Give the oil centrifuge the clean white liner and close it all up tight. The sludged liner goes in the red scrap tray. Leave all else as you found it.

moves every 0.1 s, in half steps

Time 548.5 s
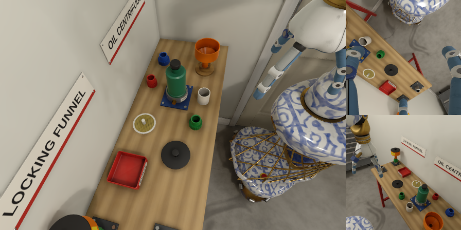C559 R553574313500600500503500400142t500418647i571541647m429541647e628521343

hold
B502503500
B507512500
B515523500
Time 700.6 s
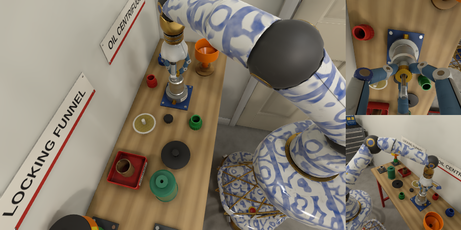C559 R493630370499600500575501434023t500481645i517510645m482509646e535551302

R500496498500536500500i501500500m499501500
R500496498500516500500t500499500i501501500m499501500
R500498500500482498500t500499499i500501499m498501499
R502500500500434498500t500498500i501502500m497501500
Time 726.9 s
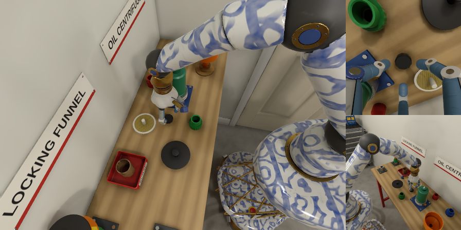C559 R483653340499600499404499473053t500465647i530517646m470517647e545544314

R500556502t500509500i493496500m508496500
R498536500t500512500i490494500m511494500
R500518500t500506500i491495500m505497500
R500508500t500501500i499499500m505497500
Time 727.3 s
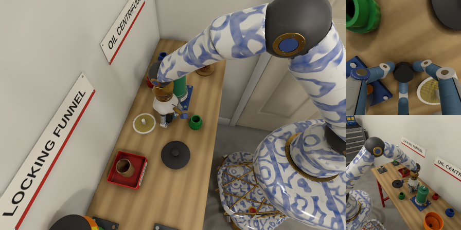C559 R483662340499600499404499473036t500475647i523513647m478513647e542547315

Rt500506497i493496497m508495496
Rt500515494i484490492m517490491
Rt500521490i475486486m525486485
Rt500515494i482490491m517490491
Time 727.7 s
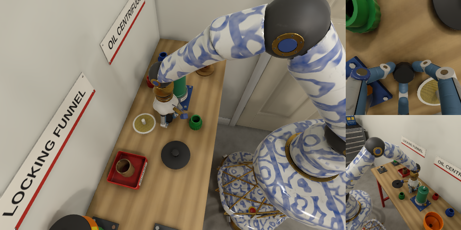C559 R483662340499600499404499474033t500476646i523513646m480512646e541548316

R500498500t500514494i483491492m516490492
R500486500
R500468500502498500500
R502440500502486500500
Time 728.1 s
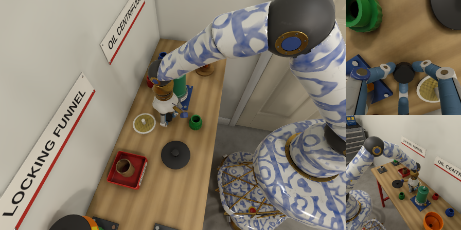C559 R483659340499600500404499473033t500476646i523513646m480512646e543546315

R502416504500470500500
R506402512500450498500i481490491m517489491
R508396520500436498500t500516493i479488489m519488489
R510396526498428500500t500518491i477487487m522487487
